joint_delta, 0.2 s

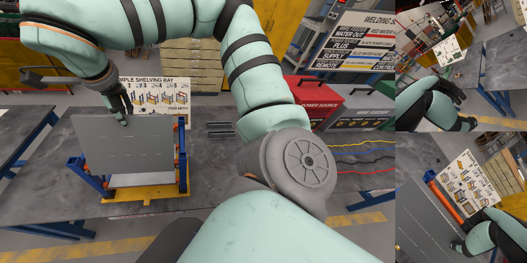R joints 113 63 -82 117 -122 126 -108, 395 -155 1130, -32 12 -94, 67 -68 -31, 1, tips 13 31 104, 17 46 106, 3 44 105. L joints -2 101 19 112 114 -70 46, 439 406 1117, 0 -11 -99, -100 3 -1, 34, tips 13 -16 104, 18 -62 105, 3 -63 105. Torso joints 272. Base. Head -49 45. Camera 95 -61 1398, 39 -54 -74, -75 -65 7

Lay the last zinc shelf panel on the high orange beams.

R452533506449532450433499t500512496i500490496m500498499 L500500499500500500500499t500500500m500500500 B500500500
